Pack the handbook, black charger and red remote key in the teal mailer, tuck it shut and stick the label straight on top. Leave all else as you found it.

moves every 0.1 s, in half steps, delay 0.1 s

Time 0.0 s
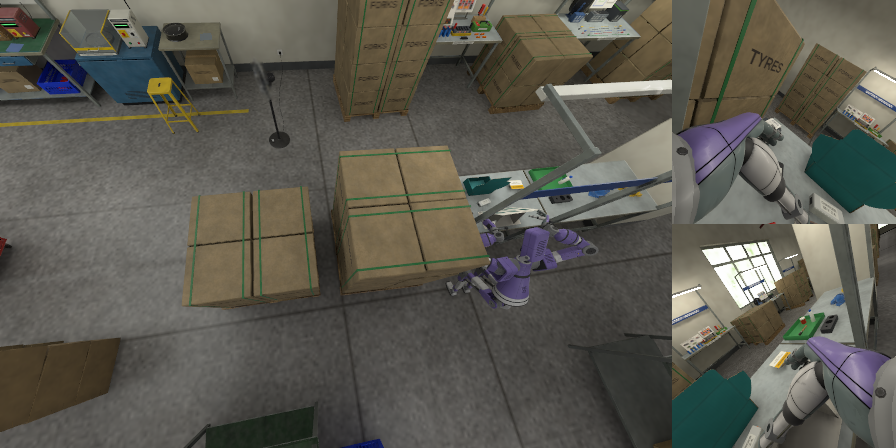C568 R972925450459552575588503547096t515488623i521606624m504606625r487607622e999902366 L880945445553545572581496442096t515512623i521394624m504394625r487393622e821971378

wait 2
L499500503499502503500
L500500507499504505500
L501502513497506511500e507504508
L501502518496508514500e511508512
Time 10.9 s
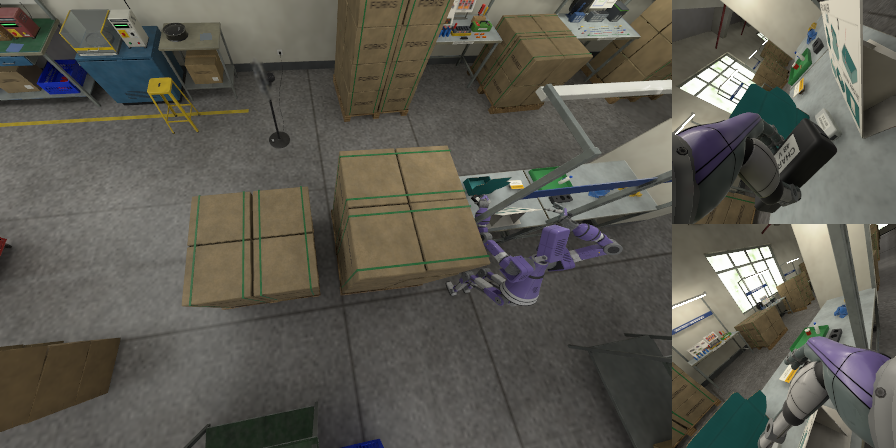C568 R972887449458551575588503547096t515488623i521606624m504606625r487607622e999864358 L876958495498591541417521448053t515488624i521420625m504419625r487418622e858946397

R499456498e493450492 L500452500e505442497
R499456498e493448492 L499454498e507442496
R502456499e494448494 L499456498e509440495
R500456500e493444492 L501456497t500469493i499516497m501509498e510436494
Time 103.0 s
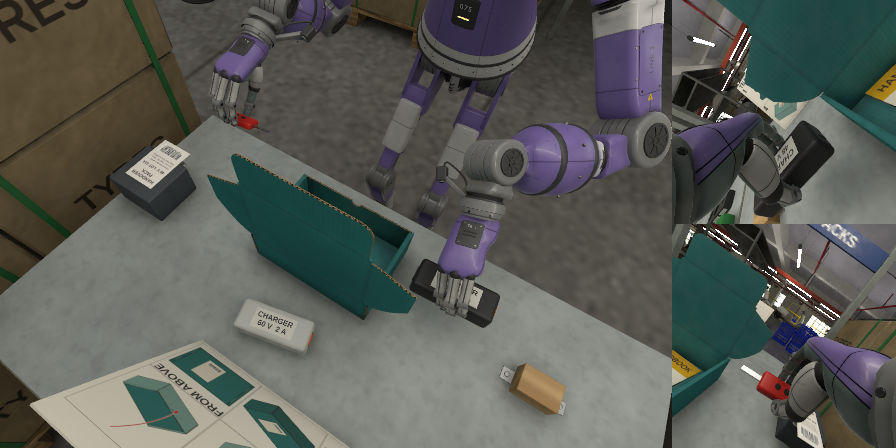C559 R452626383481590461454456423028t515526624i521568625m504569625r488563622e495631482 L548645302516592464556521580053t515489625i521421625m504420625r488419621e627618360

L413466531501496498500t501463491i500519497m501511498
L408486546t501465491i500518497m501510498e408514500
L404498558t501467492i500516497m501509498r500504500e411514510
L406498558t500470494i499515498r500503500e412510514
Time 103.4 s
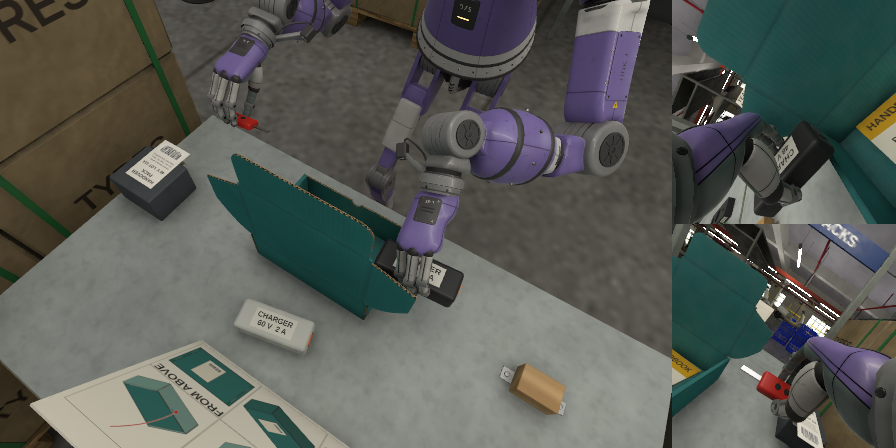C559 R452626383481590461454456422028t515526624i521568625m504569625r488563622e495631482 L530640309518592465554521581053t515489625i521420625m504420625r488420621e609620358

L408500559t500472495i500513498m500508499e412508520
L410502560t500474495e413504523
L407502561t500475496i500512499e414500527
L410506560e416496532
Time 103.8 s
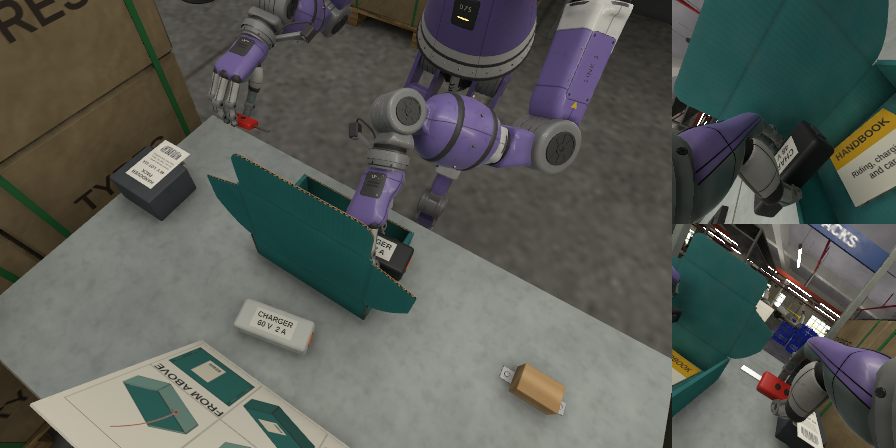C559 R452626383481590461454456422028t515526624i521568625m504569625r488563622e495631482 L511640321518592465554521581054t515489624i521420625m504420625r488419622e591622362

L426530548t500473495i499513498m500508498e437500533
L449556534t500471495i499514498m500509498e463506530
L473578519t501468494i499516498e487512527
L489582509t501466492i500517497m500510498r500504500e501514523
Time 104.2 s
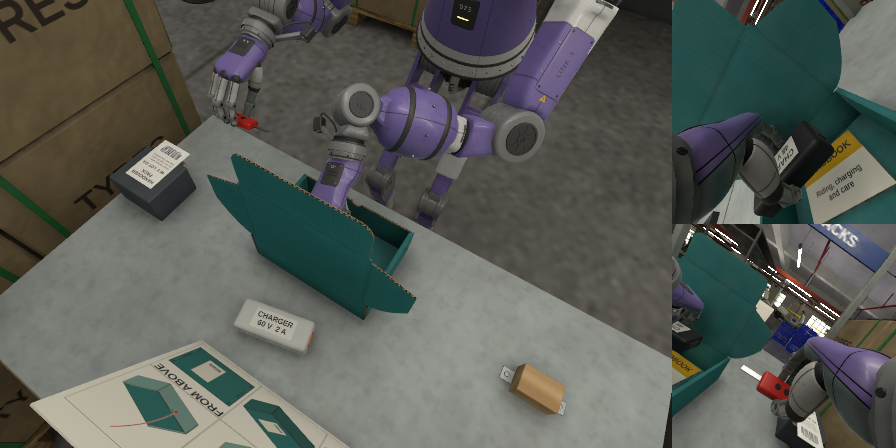C559 R452626383481590461454456422028t515526624i521568625m504569625r488563622e495631482 L497648330518592465554521581054t515489624i521420625m504420625r488419622e577622368

L497578503e507514519
L499562502t501466492i500518497e506512514
L499544502e503506509
L502536501t500474495i500513498m501508498
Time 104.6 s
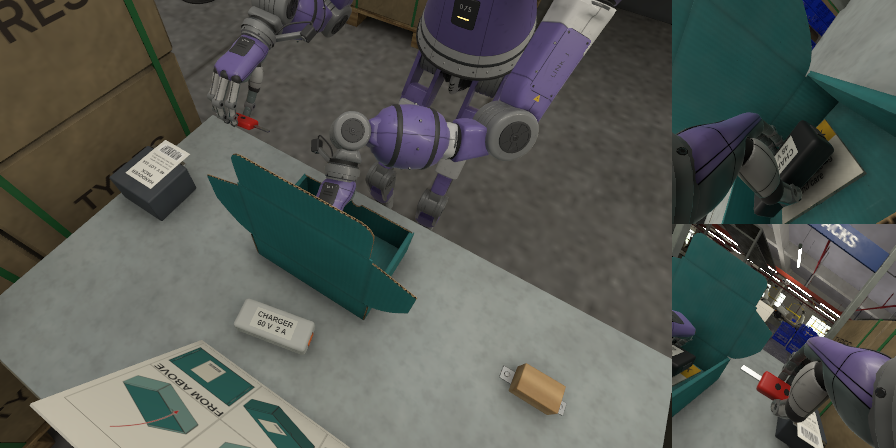C559 R452626383481590461454456422028t515526624i521568625m504569625r488563622e495631482 L496663330518592465554521581053t515488624i521420625m503420625r487419622e577624372

L500518500t500491500i500504500m500503500r500501500
L500506500t500501500i500499500m500499500r500499500
Lt500501500i500499500m500499500r500498500
Lt500501500i500498500m500498500r500498500
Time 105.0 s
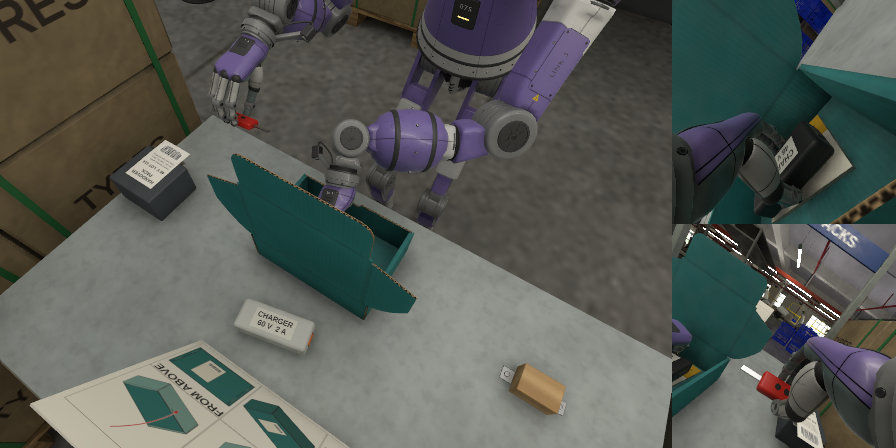C559 R452626383481590461454456423028t515526624i521568625m504569625r488563622e495631482 L496666330518592465555521581057t515491625i521419626m504419626r487419622e577624373

Lt500501500i500498500m500498500r500497500
Lt500505500i500494500m500494500r500495500
Lt500507500i500491500m500492500r500492500
Lt500505500i500493500
Li500497500
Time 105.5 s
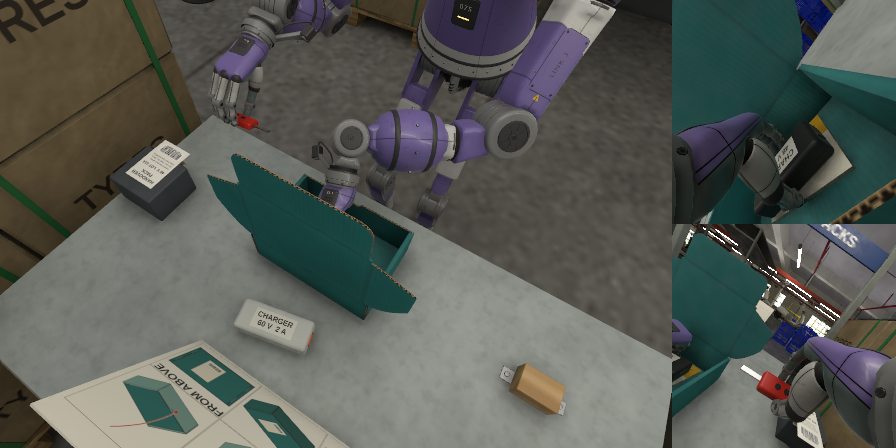C559 R452626383481590461454456423028t515526624i521568625m504569625r488563622e495631482 L496666331518592465555521581067t515495625i521413626m504413626r487413622e577625373

hold
Lt500499500
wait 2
L500464500
L500426500
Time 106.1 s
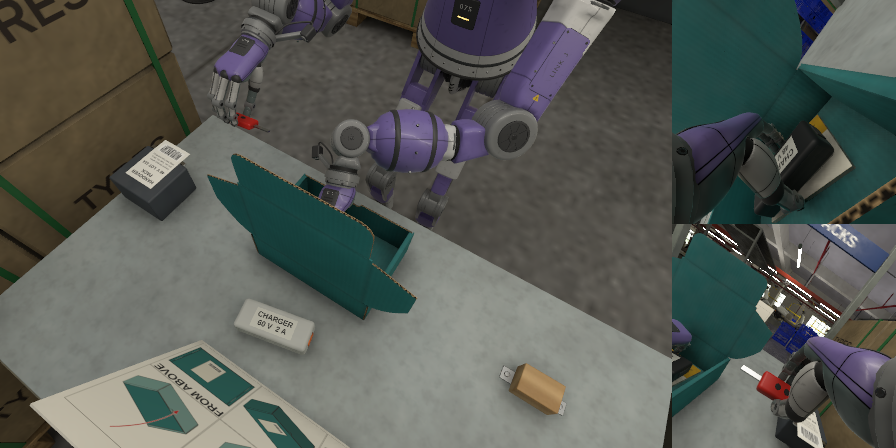C559 R452626383481590461454456423028t515526624i521568625m504569625r488563622e495631482 L496666331518592465555521581072t515497625i521410626m504410626r487409622e577625373

L503398497499500502500
L512396495501500503500t500498500i500501500m500503500r500502500e501482471
L536404480503502505500t500493500i500507500m500508500r500508500
R504502495 L561424465504502508500t500489500i500511500m500512500r500511500
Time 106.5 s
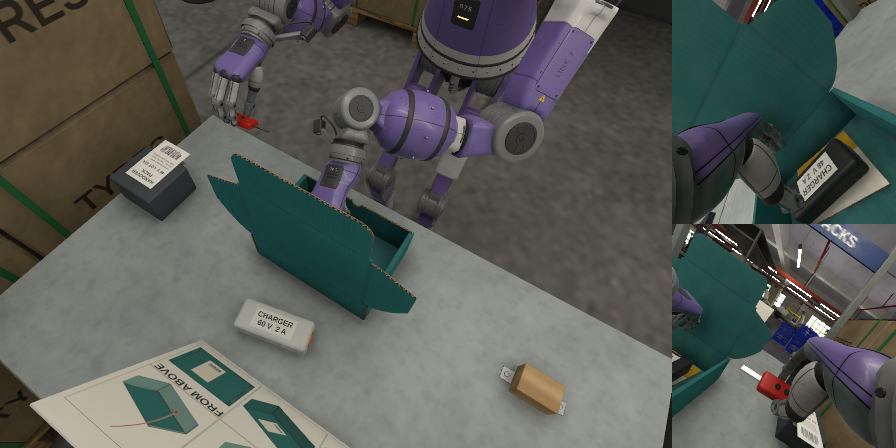C559 R452626383481590461454456423028t515526624i521568625m504569625r488563622e495631482 L498646330516592465554522581070t515496625i521410626m504411626r487410622e577622369

R517508472507502498500 L586444452505502510500t500489500i500511500m500512500r500511500
R533516443514504494500 L592458447507502511500t500490500i500511500m500512500r500512500
R542522419521504492500 L597462445507504513500t500491500i500512500r500512500e601496467
R548526408521504492500 L595460444508504513500t500491500i500506500m500506500r500506500e599488471
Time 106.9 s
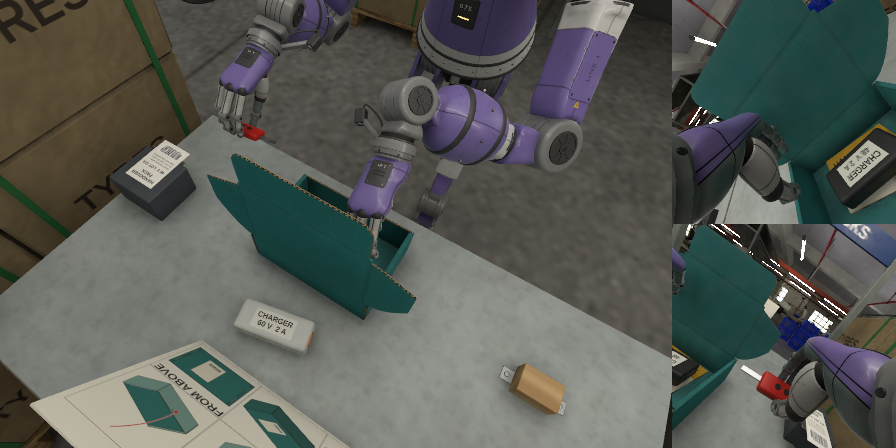C559 R456628378482592465453461421028t515526624i521568625m504569625r488563622e495632475 L512636322509594468554522581046t515484625i521422626m504425626r487423622e592622362

R553526406521506492500t500510498i501495499r499499499 L588448446508504513500t500501500m500501500r500504500e589480471
R557524407521506492500t500512497i501494499m500495499 L576432446508502515500t501491498i500507499m500506499e572472472
R559524412521504494500e496482406 L557420453506502514500t500498500i500503500m500502500
R565526414518502495500e474470423 L542404454506504514500t500493499i500505499m500503499
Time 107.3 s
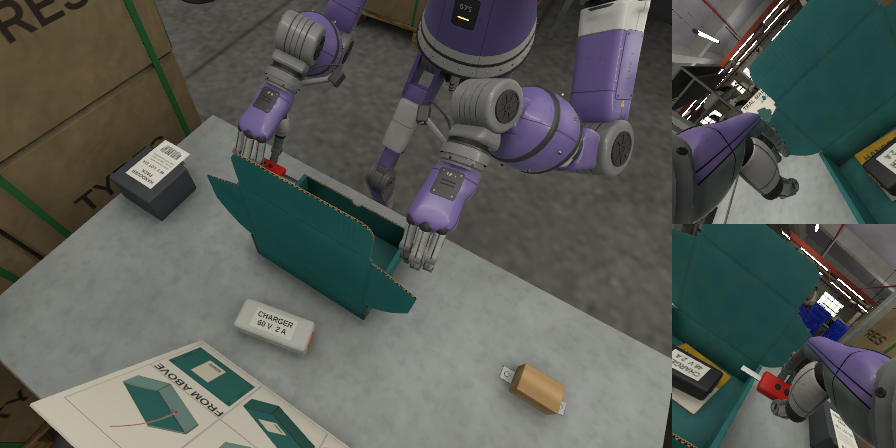C559 R468634357487598482447478418028t515526624i522568625m504569625r487563621e497633451 L531623310497596473554524581029t516476624i521432625m504432625r487431622e610618357

R568528423514502496500t499512497m500495498r501500500e466466435 L525398462507504513500t499500500i500498500m500499500
R575528427510502495500e474464437 L515396465507502513500
R575530434508502496500e482464438 L510414474505502510500
R574534437508502496500e491466441 L509434480502502507500
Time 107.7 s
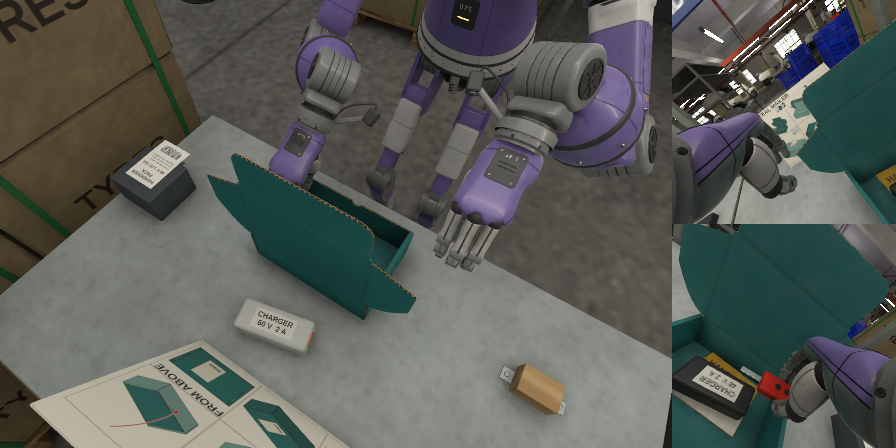C559 R483640342489599493445488417028t514526624i522568625m504569625r488563621e492626436 L536603303488597477554526580027t515474624i521432625m504432625r487431622e612610349

R559554453e506484462 L504466489
R536566472
R518568489t501512497
R508554496 L499500502500500500500
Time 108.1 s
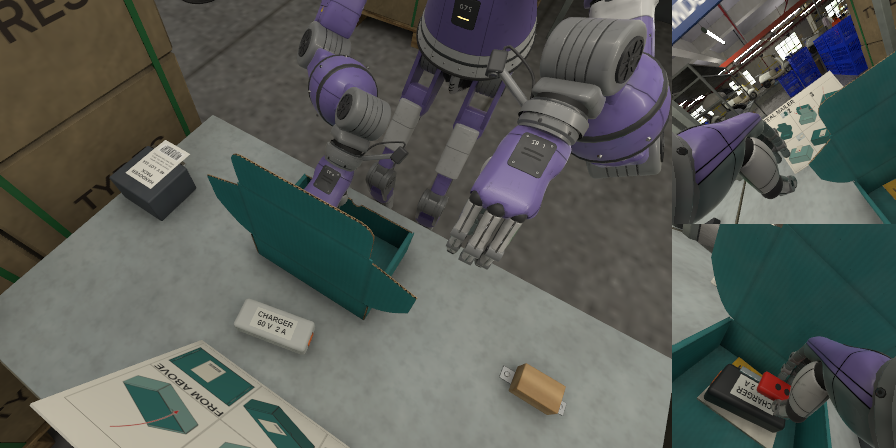C559 R493652334490599496444491417028t514526624i522568625m504569625r488563621e493623428 L537596300486597478554526580028t515474624i521432625m504432625r487431622e611606346

R503540499
R502532501t501509498i499495499m500496499
R499518502t500503500i500498500m500499500
Rt500499500i500501500m500501500r500501500
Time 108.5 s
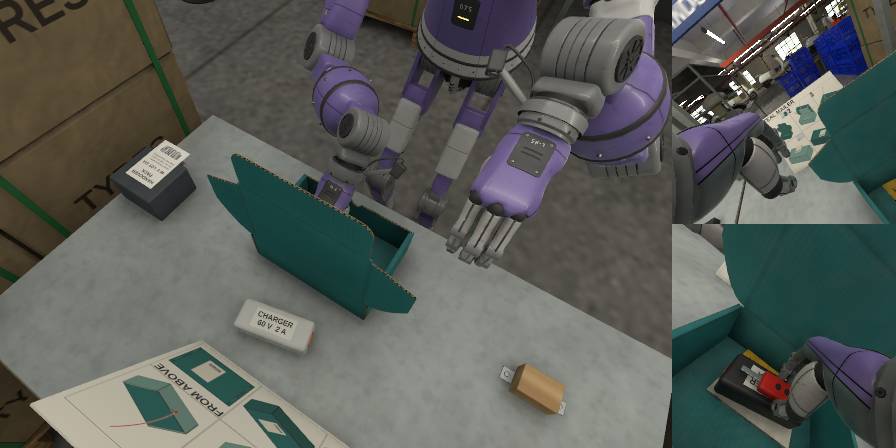C559 R494659333491599495445491417028t514526624i521568625m504569625r488563621e495625429 L537596301486597478554526580028t515474624i521432625m504432625r487431622e611606346

Rt500499500i500501500m500501500r500502500
Rt500498500i500502500m500502500r500502500
Rt500497500i500502500m500502500r500503500
Rt500493500i500505499m500505499r500507500
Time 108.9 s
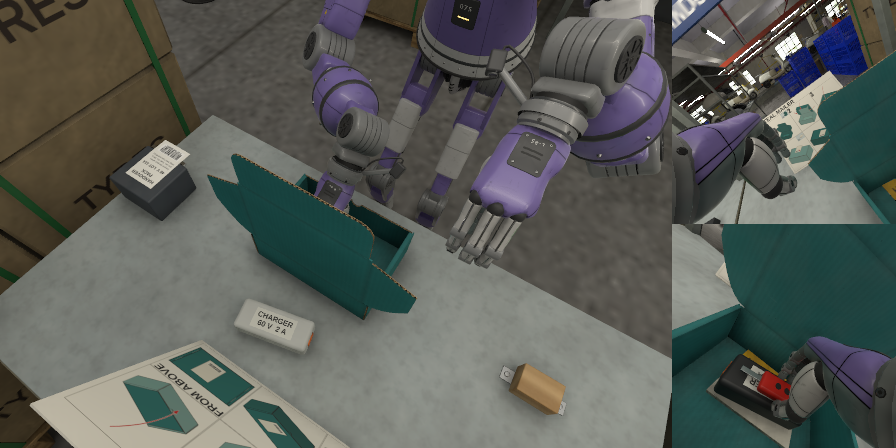C559 R494659333491599495445491417031t514525624i522571626m504572626r488565621e495625429 L537596301486597478554526580028t515474624i521432625m504432625r487431622e611606346

Rt500491501i500504500r500511500
Rt501490501m500502500r500508500
Rt501495500
Rt501499500i499500500
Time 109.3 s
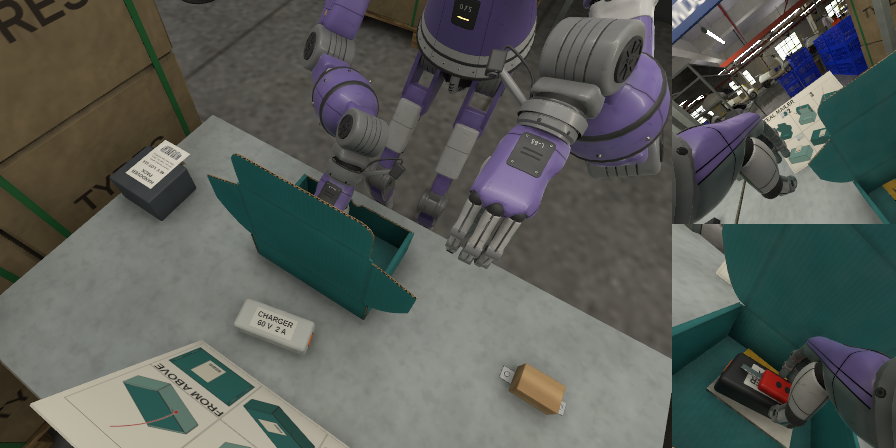C559 R494660333491599495445491417044t515517624i522575626m504576625r488575621e495625430 L537596301486597478554526580028t515474624i521432625m504432625r487431622e611606346

Rt500502500
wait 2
R500462500 L490468497
R497426501t500503500i500497500m500497500r500498500 L476438497
R484400512t500505500i500494500m500495500r500496500e471478487 L443438509
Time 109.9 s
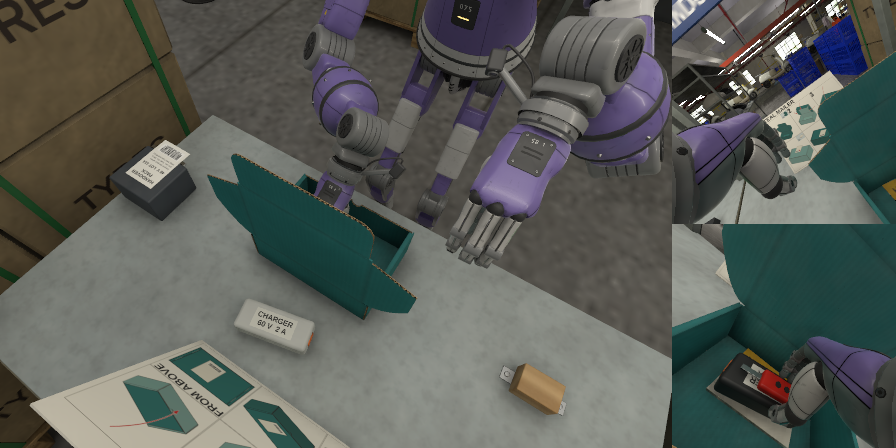C559 R494658334491599496445491417043t515518624i521575626m504576625r488575621e495625429 L536595300486597478554526580028t515475624i521432625m504432625r487431622e610605345

R466408529m500495500e460478500 L411468522
R441420547t500504500i500496500m500495500r500496500e449482522 L392480529
R426440563t500501500m500499500r500497500e445488541 L388482530
R418456568t500505499i500496499m500498499e443490553 L392486529
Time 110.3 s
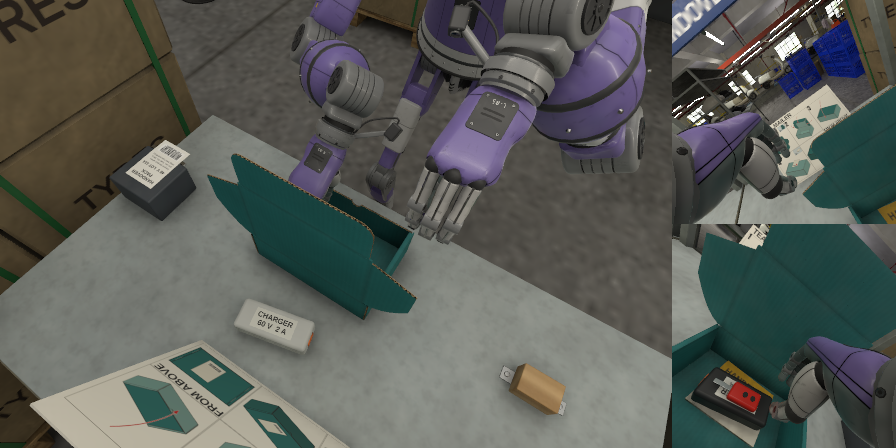C559 R487639339490599495445490417032t515523624i521569626m504570625r488571621e487621430 L520585303486597478554526580028t515474624i521432625m504432625r487431622e593598342

R416456568499500497500t499500500i500499500m500499500e446486558 L394486530
R413454563495502490500t500504499i500497499m500498499 L404492531e431470514
R411454556490504484500t500500501i500501500m500500501 L416502532e451468508
R423460537483506476500i500501500 L436514530e475474500
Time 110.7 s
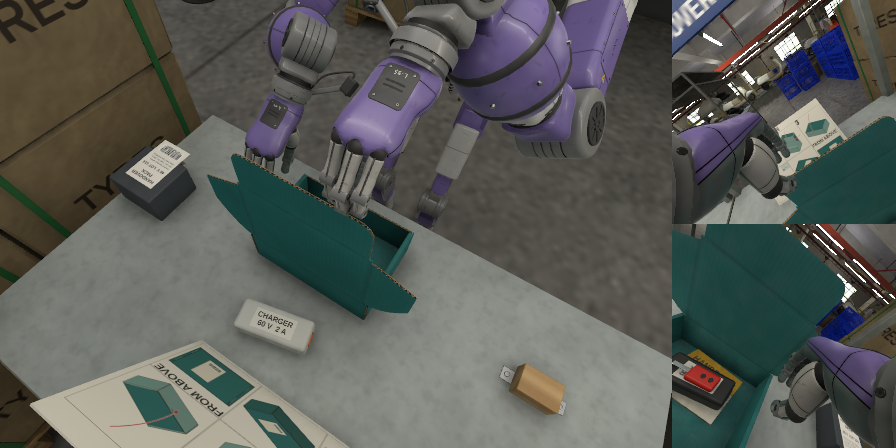C559 R472631351492599494445490417028t515525624i521567625m504568625r488569621e476618442 L501583309486597478554526580028t515474624i521432625m504432625r487431622e576592344

R440470517478508470500 L456518526e488482498
R455478503477508467500 L479514514e496494499
R461480496476508469500m500500499 L492506506
R464484495476508469500
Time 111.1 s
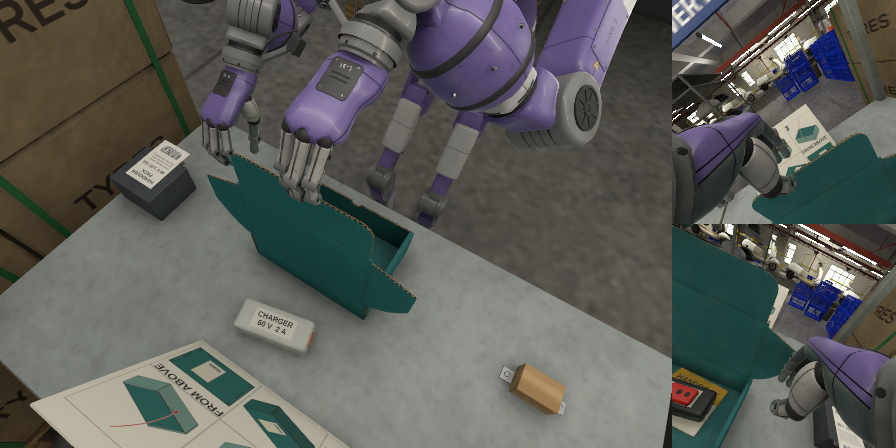C559 R458622356512597480439491422028t515525625i521568625m504569626r488569621e472617450 L489586314486597478554526580028t515474624i521432625m504432625r487431622e572588344

R464484495476508469500
R466484496477508467500
R466484494476508469500 L501500498
R466484494476508469500
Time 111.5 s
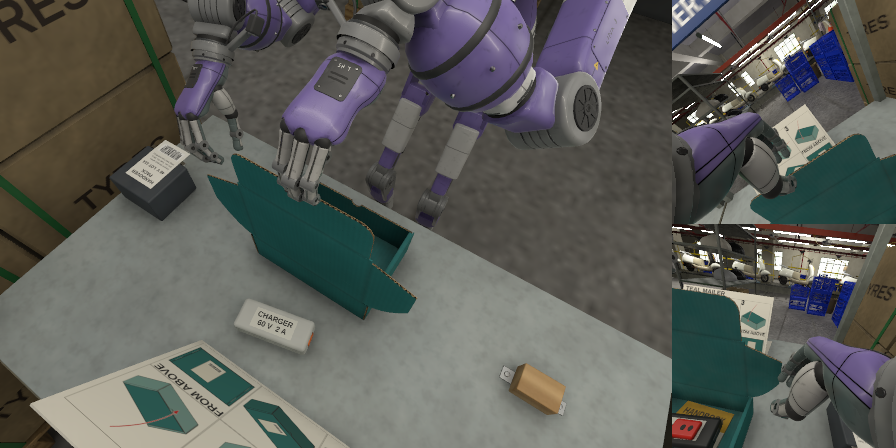C559 R452619355529589465433492426028t515525625i521568625m504569625r488569621e473618451 L489586315486597478554526580028t515474624i521432625m504432625r487431622e572588344

R464486495474508469500
R466486496476508469500
R468486494478508470500
R475488494481508475500
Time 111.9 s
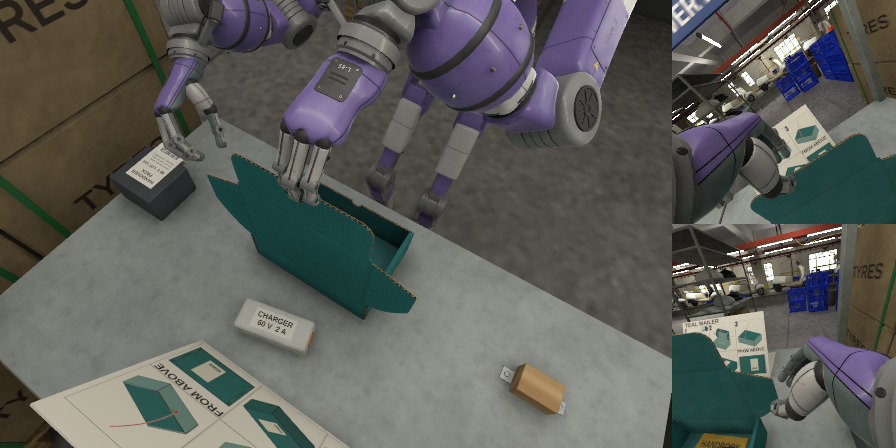C559 R445615353545573449428496430028t515525625i521568625m504569625r488569621e474619451 L489586314486597478554526580028t515474624i521432625m504432625r487431622e572588344

R480492496485506481500
R488496498
R496498501497502497500
R500500500
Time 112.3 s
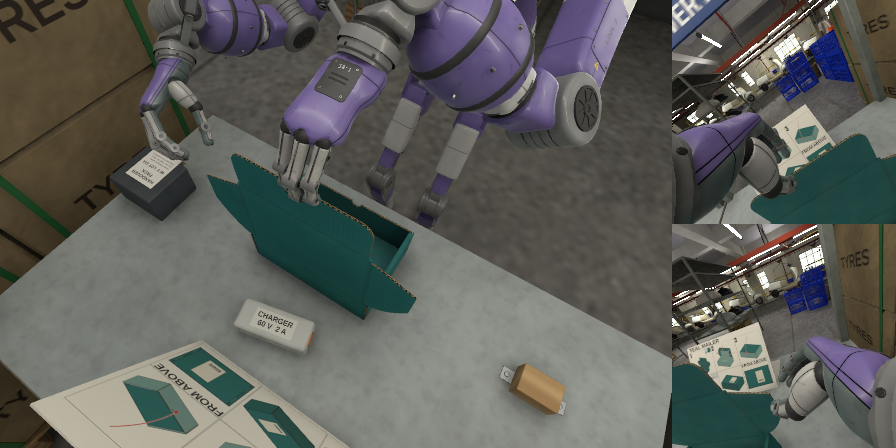C559 R441613352554558439425500434028t515525625i521568625m504569625r488569621e475620449 L489586314486597478554526580028t515474624i521432625m504432625r487431622e572588344

R500500500500500500500
hold
R500500500 L500504500
L500522500e511504497
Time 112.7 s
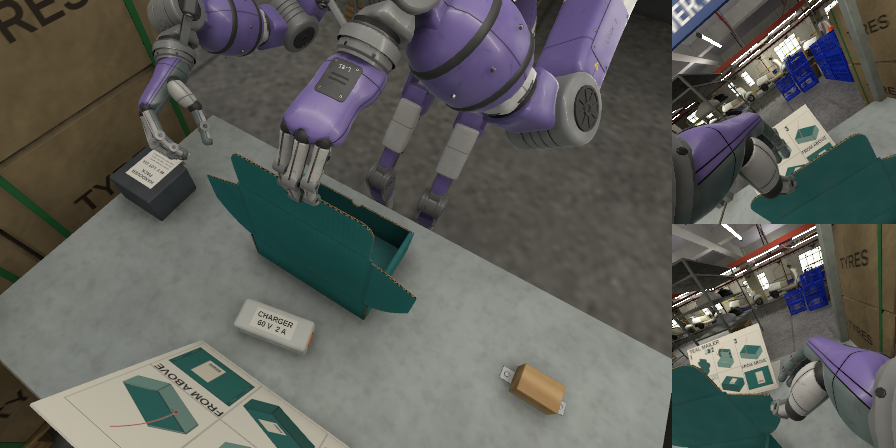C559 R440612352554557438425500434028t515525625i521568625m504569625r488569621e475620449 L489586314486597478554526580028t515474624i521432625m504432625r487431622e572588344

L500542500e518514497
L500550500
L502546501
L500524500
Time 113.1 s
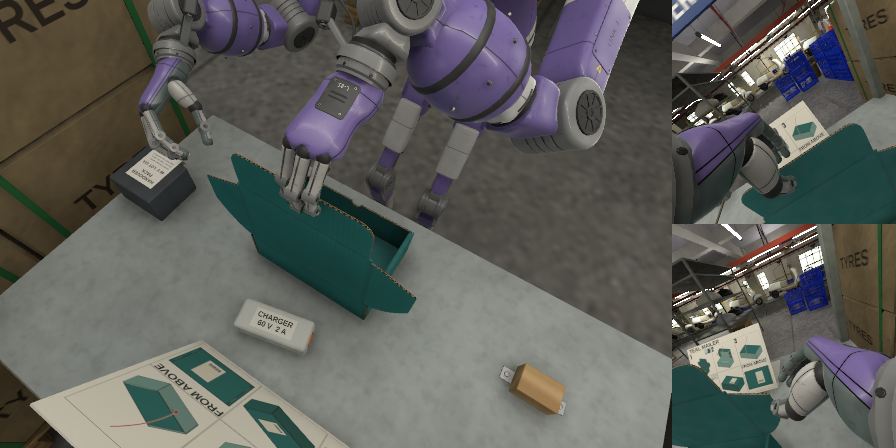C559 R440613352554557438425500434028t515525625i521568625m504569625r488569621e475620449 L489593314486597478554526580028t515474624i521432625m504432625r487431622e574590344

L500510500
hold
Lt500499500i500502500m500503500r500504500
Lt500497500i500505500m500505500r500506500
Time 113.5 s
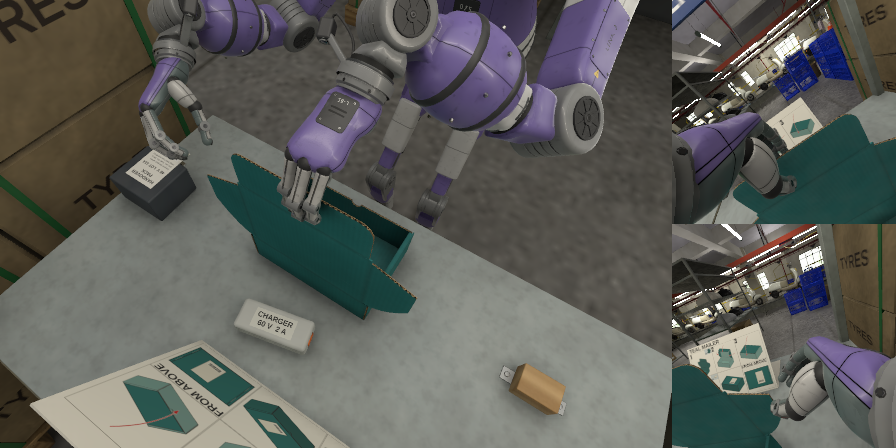C559 R440612352554557438425500434028t515525625i521568625m504569625r488569621e475620449 L489596314486596478554526580028t515474624i521432625m504432625r487431622e575592344

Lr500506500
Lt500497500i500505500m500505500r500506500
Lt500497500i500505500m500505500r500506500
Li500505500m500505500r500506500
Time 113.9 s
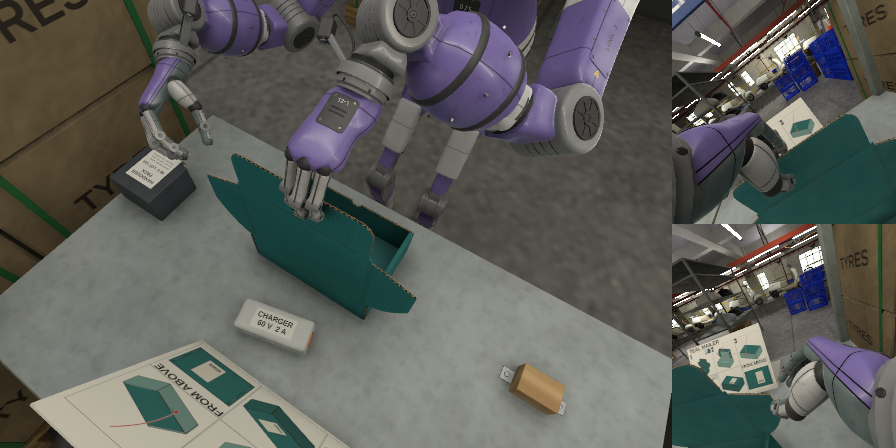C559 R440612352554557438425500434028t515525625i521568625m504569625r488569621e475620449 L489596314486597478554526580020t515472624i521437625m504437625r487438622e575592344

Lt500497500i500505500m500505500r500506500
Lt500497500i500505500m500505500r500506499
Lt500496500i500505500m500505500r500506499
Li500505500m500505500
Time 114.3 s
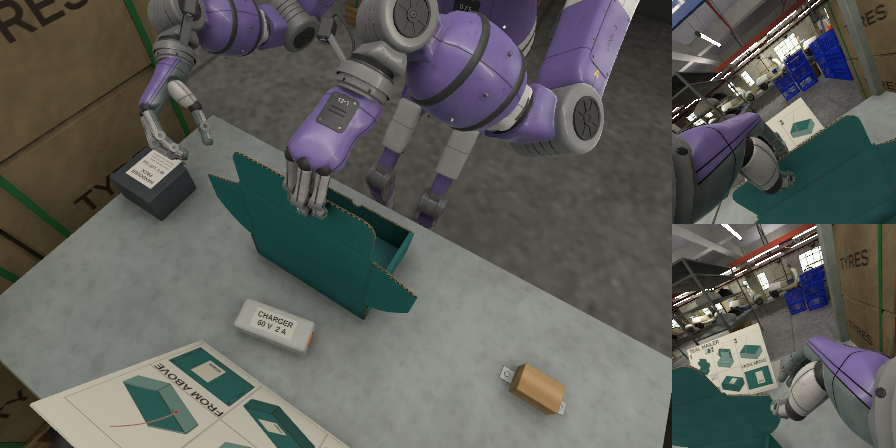C559 R440612352554557438425500434028t515525625i521568625m504569625r488569621e475620449 L489596314486597478554526580009t515468624i521443626m504444625r487446622e575592344

Lt500496501i500506500m500505500
Lt500496501i500504500
Lt500497500
Lt501492497i499505498m501502499
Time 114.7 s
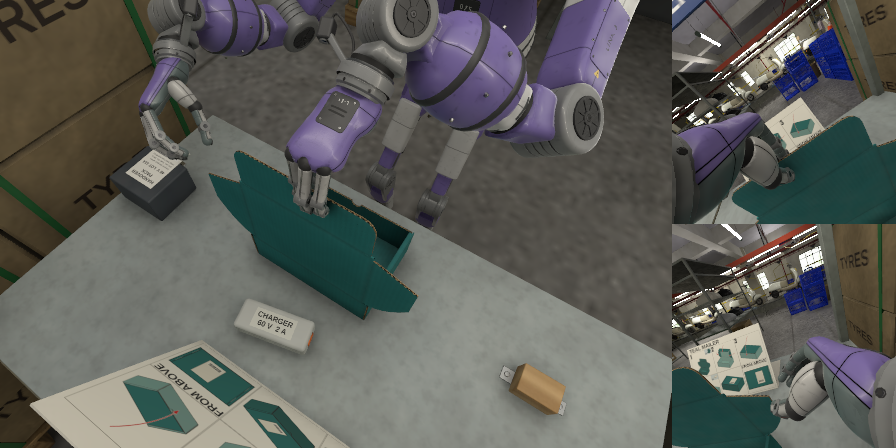C559 R440612352554557438425500434028t515525625i521568625m504569625r488569621e475620449 L489596314486596478554526580001t515465625i521448626m504449626r487448622e575592344

Lt502483493i499510496m501505497r501503499
Lt503476490i499513494m501507496
L500500500499498502500t503476490i499511495m500505497
L505500506492500506500t503474490i498512495m500506498
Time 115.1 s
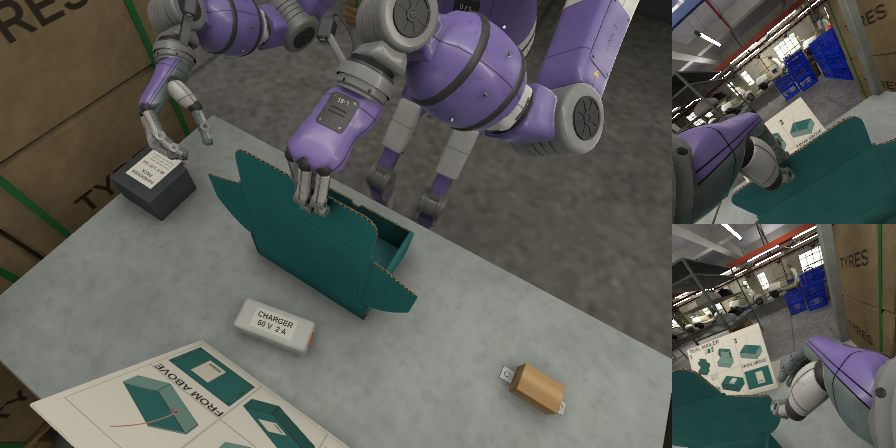C559 R440612352554557438425500434028t515525625i521568625m504569625r488569621e475620449 L489596314486597478554526580000t515465624i523452625m505451624r488450621e575592344

L507502513484500512500
L512502516476500517500m501507497r500503499
L514506521471500520500
L516508524468500521500
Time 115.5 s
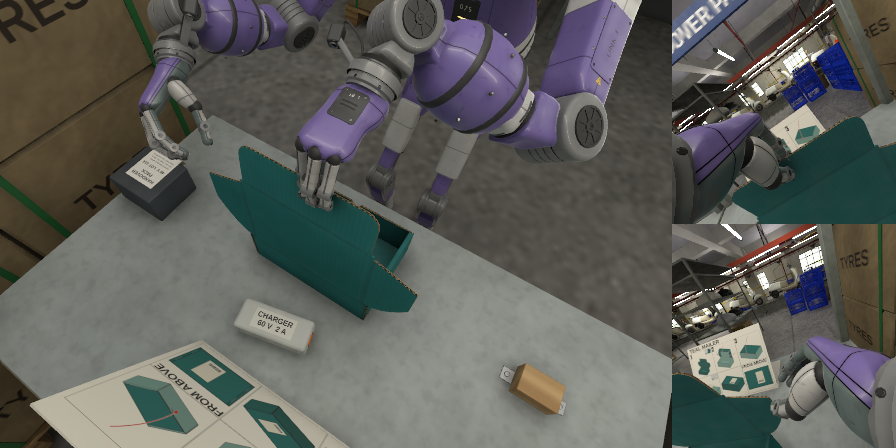C559 R440612352554557438425500434028t515525625i521568625m504569625r488569621e475620449 L490596316477591466550541576000t516465625i525452625m505451625r488450621e579597345

L515512526468500521500
L517514526466500523500e546540513
L517518526466500521500e546536514
L517520526468500521500i494513494r501503498e545538518
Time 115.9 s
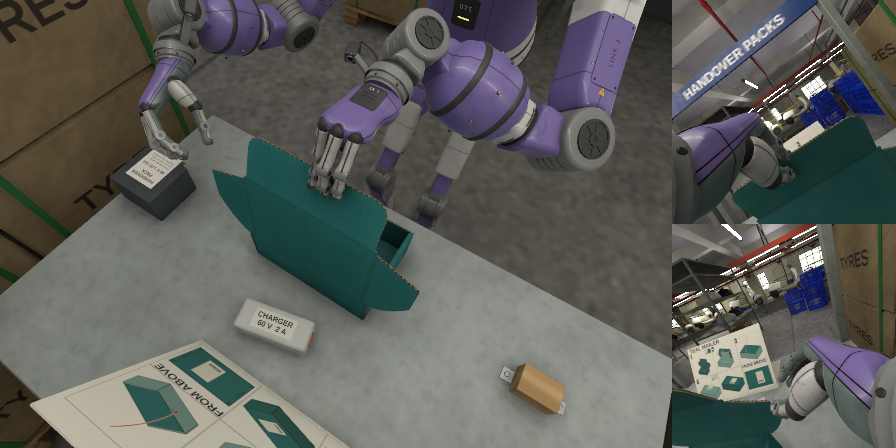C559 R440612352554557438425500434028t515525625i521568625m504569625r488569621e475620449 L493597321465577447542564564000t516465625i525452625m505452625r487450621e588605347

L516522524467500523500e543540522
L514526521466500523500e541538523
L513530519466500521500
L511532518468500521500
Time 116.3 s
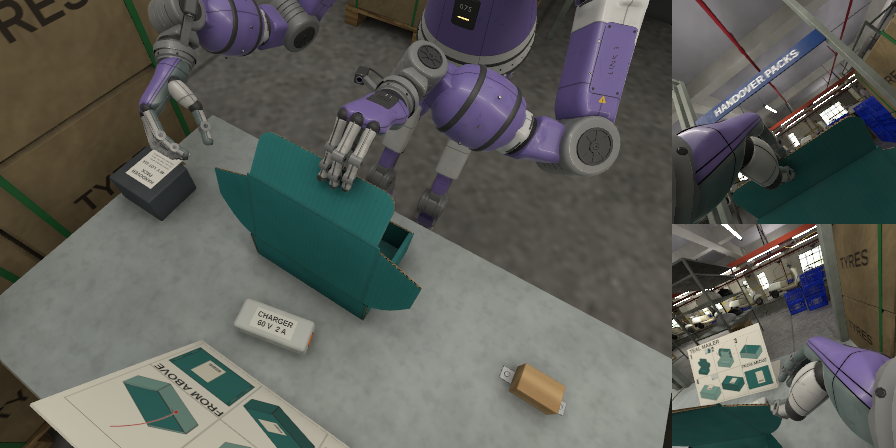C559 R441612352554557438425500434028t515525625i521568625m504569625r488569621e475620449 L496599325456559433532580550000t516464624i524451625m505451625r488449621e596612351

L512534516468500521500
L510540514468500521500
L508548513469500519500t502481493i495512495m500506497r500503499
L505550510476500516500t501494498i498504499m500502499r500501500e505516516
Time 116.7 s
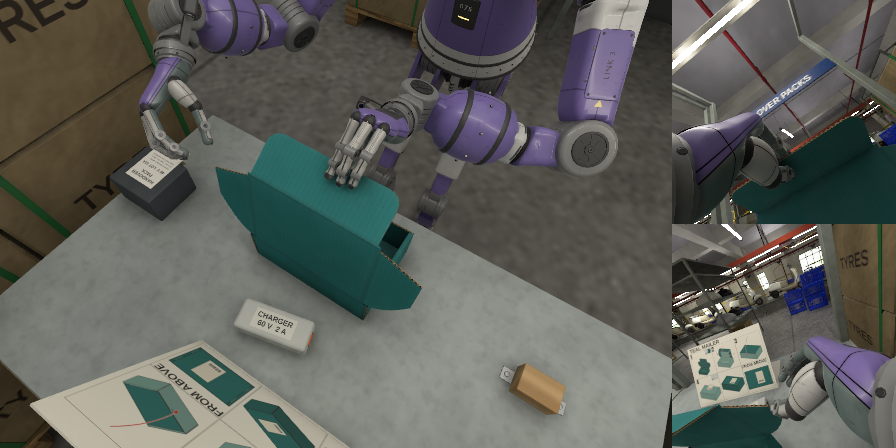C559 R440612352554557438425500434028t515525625i521568625m504569625r488569621e475620449 L499604329447533421518595527000t516463624i524451625m505450626r488449621e602618356

L501544504484500510500t500501500i501500500m500500499r500499500
L499536497492500504500t501502500i503499500m500499500r500498500
L499534497497500501500t500502500i501499500m500499500r500498500
L497530495t500503500i501499500m500498500r500497500
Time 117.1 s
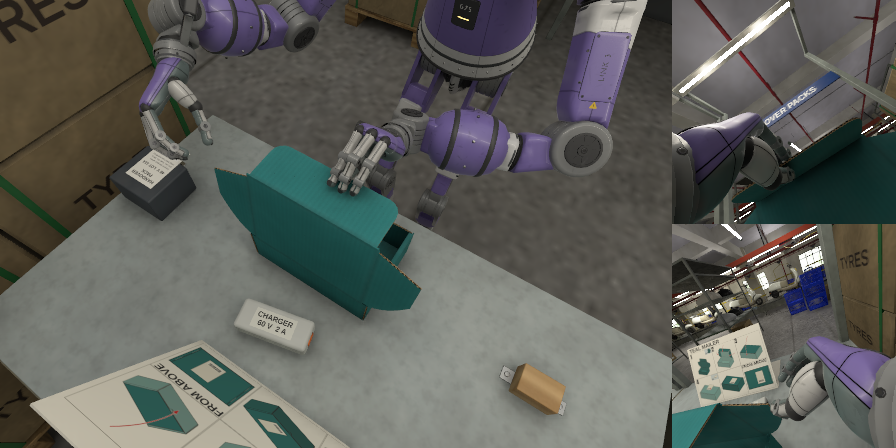C559 R440612352554557438425500434028t515525625i521568625m504569625r488569621e475620449 L500610331446521419512598517001t516464624i524448626m505448626r488448621e603621359

L495528494t500506500i501495499m500494499r500494500
L494528492t500510500i500488498m500487499r500488500
L494528492i498484498m499486499r500488500
L493528489t500504500i496486497m499487499
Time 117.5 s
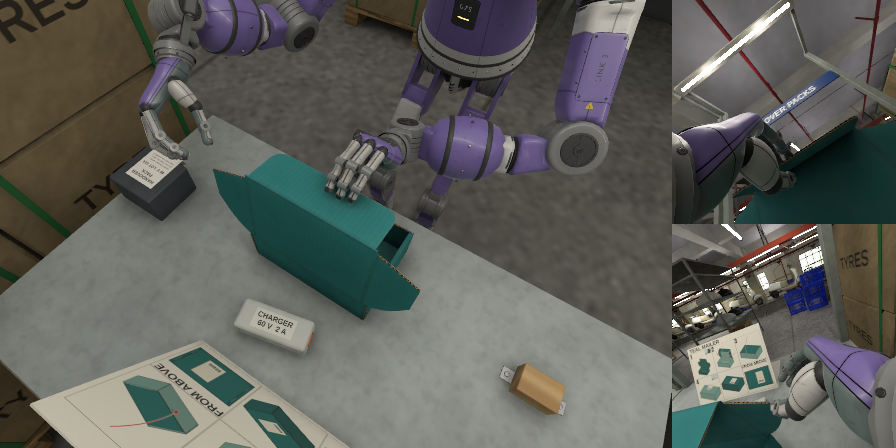C559 R440612352554557438425500434028t515525625i521568625m504569625r488569621e475620449 L499615330445520419511598517020t516472624i525437625m505437625r487438621e602622360

L493526489t500499500i496492498m498493499r500496500
L493526487i496497499
L495522490i499504502m499501500
L502500501506498495500i500507502m500503500r501504499
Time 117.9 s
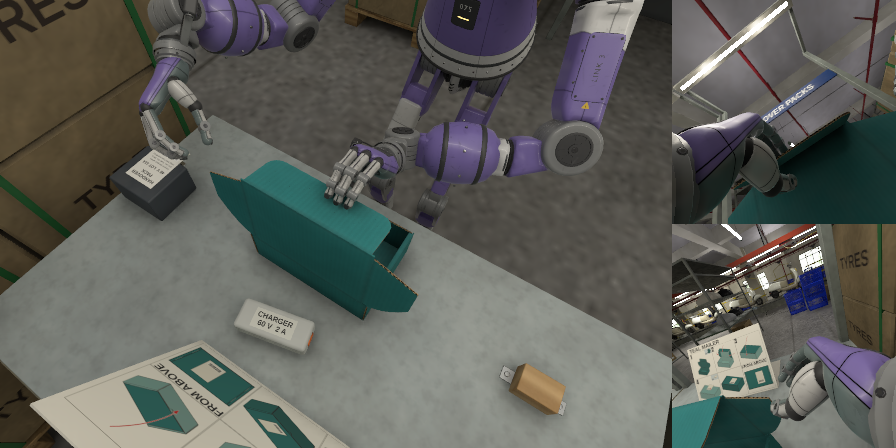C559 R440612352554557438425500434028t515525625i521568625m504569625r488569621e475620449 L498619328445520419511598517032t516473624i521427623m503427624r487429622e601622361

L509476511513498492500m500505500r501505499
L512460516516500488500i501507500m501505500e518492491
L513456519519500487500t499502500i501503500m501502501r500501500e514490488
L521456527519500487500e515494492
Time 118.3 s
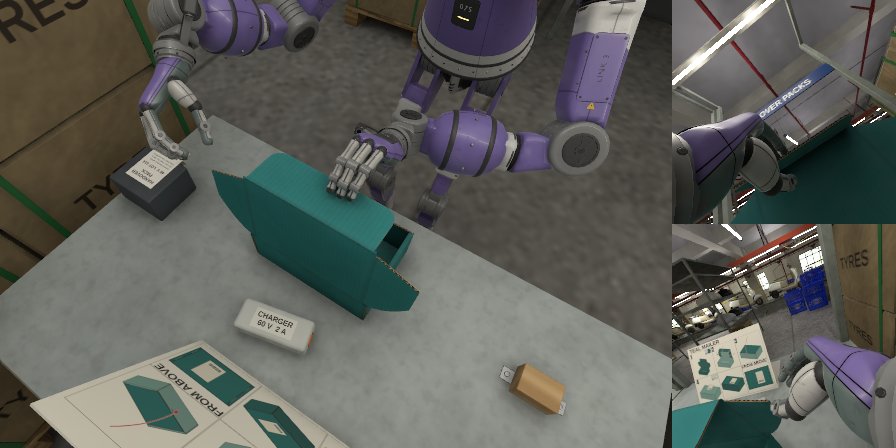C559 R440612352554557438425500434028t515525625i521568625m504569625r488569621e475620449 L500614331447530421517595525026t516473624i521432626m504431625r488433621e603622360

L527460540519500487500r499498500e515500500
L535464549516500488500e513504506
L534470551514500490500r500499500e508506509
L523484534e505506506
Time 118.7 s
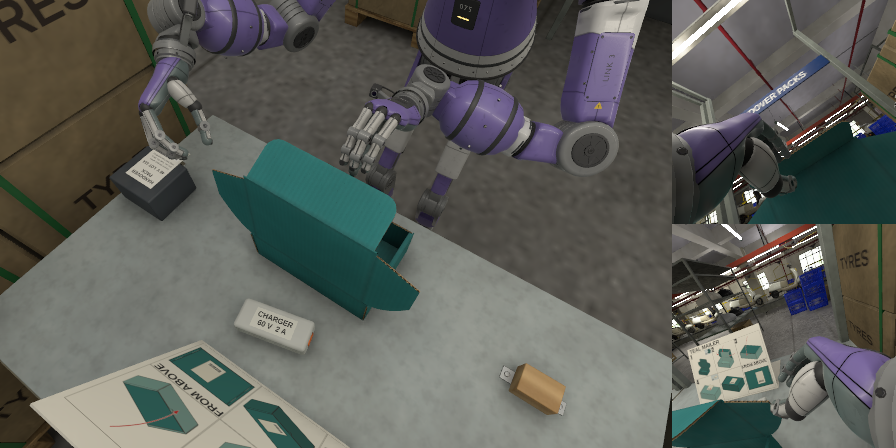C559 R440612352554557438425500434028t515525625i521568625m504569625r488569621e475620449 L506607340450544426525590537028t515475624i522433626m504431626r487431621e606621360

L508494513i499499500
hold
hold
R507508492 L518498483513502504500
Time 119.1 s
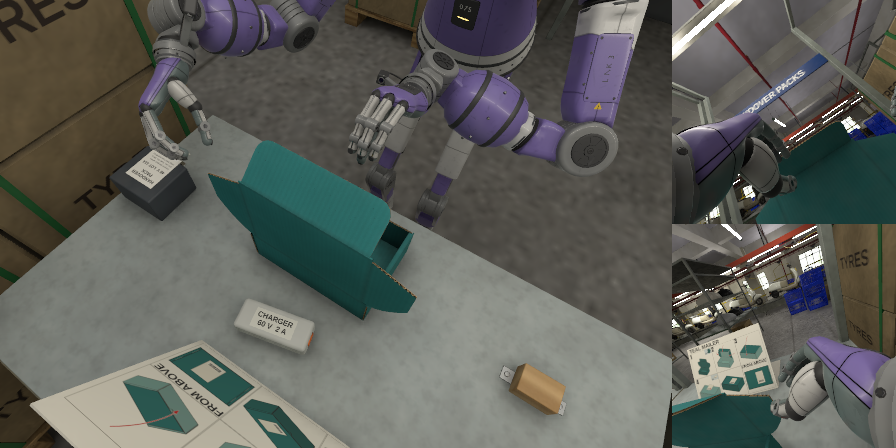C559 R440612352554557438425500434028t515525625i521568625m504569625r488569621e475620449 L508606342451547426526588539028t515475624i521432626m504431626r488431621e607622360

R514514483 L539496464525504506500
R519518479 L555494446533508508500e574464471
R516516482 L558494443535508509500e583452470
R510512488 L559494439539508510500e591444470
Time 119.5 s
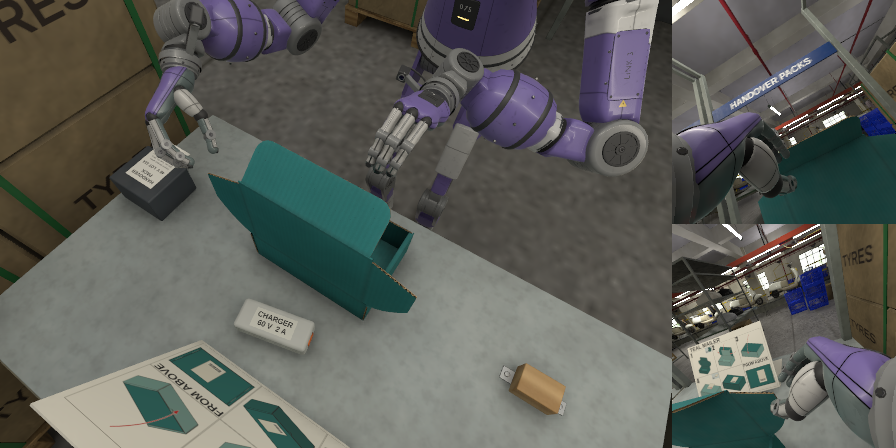C559 R443615349554557438425500434028t515525625i521568625m504569625r488569621e476621448 L515605335446556437524582553028t515475624i521432626m504431626r488431621e616619358

R504504495500498500500 L558496441539508510500e591438476
R500502500 L558496441537510510500e592430481
R498498499500500500500 L560494441537510510500e592420487
R500500500 L560496441539508510500e587414496
